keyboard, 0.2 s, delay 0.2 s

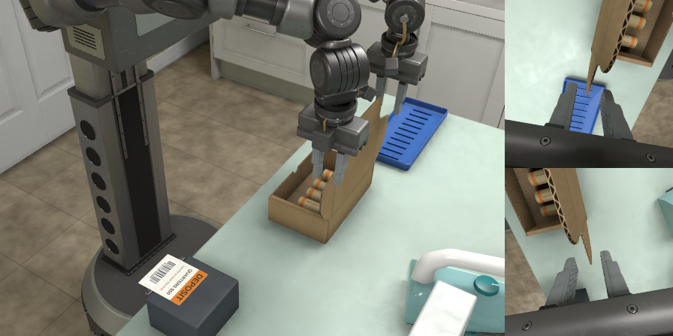R 135 661 811, 0 100 0, 84 0 -55, 30. L 282 660 1035, 0 100 0, -84 0 54, 30. Base. Camera 863, 0 62 78, 100 0 0

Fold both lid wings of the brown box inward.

R> f9 w1 L> f10 w1
